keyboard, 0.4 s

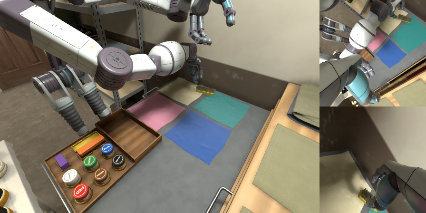R 238 515 893, 30 94 -15, 43 0 90, 48, tips 21 24 153, 30 92 155, 6 93 155. L 168 124 496, 30 59 -75, 59 -73 -35, 59, tips 22 -18 153, 30 -97 154, 5 -98 155. Base. Camera 606, -1 64 77, 100 2 0

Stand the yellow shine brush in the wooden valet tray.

R> d2 f5 z4 thumb 0 -2 0 index 0 2 0 middle 0 2 -1
